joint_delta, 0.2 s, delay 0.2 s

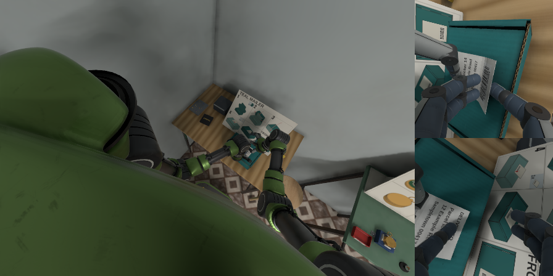R joints -12 14 74 19 -99 -17, 552 -17 116, 34 54 -77, 82 23 52, 76, tips 0 -47 145, 12 45 147, -12 46 147. L joints -31 -1 92 10 -96 20, 449 -10 99, 49 -21 -85, -85 8 -52, 10, tips 0 14 145, 12 -13 147, -12 -12 146. Torso joints 791. Base. Camera 80 32 974, 35 22 -91, 53 -85 0

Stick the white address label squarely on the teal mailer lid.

R499497494499514497511t500488500i500500500m500500500 L512528468503490488503t500502500i500498500m500499500 B500500500
